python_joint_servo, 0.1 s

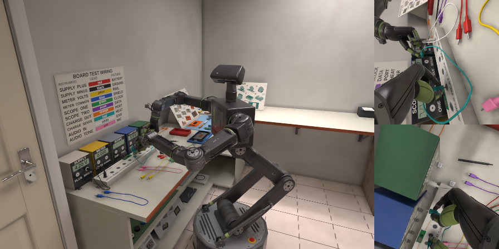R joints 95 53 -91 109 80 -76 -161, 537 -204 104, 71 44 -55, -37 -43 -82, 0, tips 15 36 125, 16 58 126, 7 44 64, -10 43 56, -22 42 51. L joints 70 23 -72 84 81 -39 -70, 596 -53 64, 69 -25 -68, 29 96 -6, 1, tips 15 -35 124, 16 -57 126, 7 -45 63, -10 -43 56, -22 -41 51. Torso joints 288. Base. Camera 547 1270 665, -19 -93 -32, -98 21 -2
right.servo_j([1.665, 0.932, -1.591, 1.902, 1.395, -1.327, -2.817])
right.gripper.move(0.000)
right.move_thumb(0.015, 0.036, 0.125)
right.move_index(0.016, 0.058, 0.126)
right.move_middle(0.007, 0.044, 0.064)
right.move_ring(-0.010, 0.043, 0.056)
right.move_little(-0.022, 0.042, 0.051)
left.servo_j([1.225, 0.405, -1.253, 1.466, 1.416, -0.674, -1.225])
left.gripper.move(0.001)
left.move_thumb(0.015, -0.035, 0.124)
left.move_index(0.016, -0.057, 0.126)
left.move_middle(0.007, -0.045, 0.063)
left.move_ring(-0.010, -0.043, 0.056)
left.move_little(-0.022, -0.041, 0.051)
torso.move(0.288)
base.move(0.000, 0.000, 0.000)

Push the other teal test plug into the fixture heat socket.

right.move_thumb(0.016, 0.048, 0.121)
right.move_index(0.017, 0.047, 0.123)
left.servo_j([1.224, 0.404, -1.253, 1.463, 1.417, -0.673, -1.228])
left.gripper.move(0.000)
left.move_thumb(0.015, -0.043, 0.122)
left.move_index(0.017, -0.048, 0.123)
left.move_ring(-0.010, -0.043, 0.057)
